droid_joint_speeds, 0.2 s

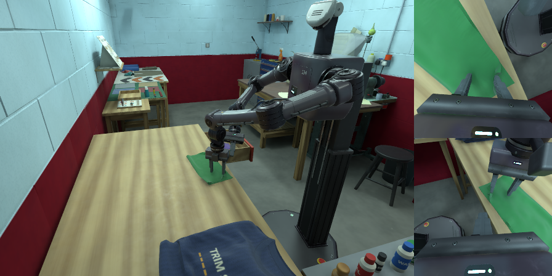R joints 35 60 -71 111 -29 -3 35, 417 -73 858, 24 71 -67, 97 -21 12, 0. L joints 73 7 -97 61 -75 -10 27, 511 22 820, -3 1 -100, -90 44 3, 51. Torso joints 780. Base. Camera 686 994 1463, -11 -90 -42, -99 12 0

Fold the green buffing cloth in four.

[0.00, 0.00, 0.00, 0.00, 0.00, 0.00, 0.00, 1.00, -0.01, -0.01, -0.01, -0.03, 0.02, 0.00, -0.01, 0.54, 0.000, 0.000, 0.000, 0.00]
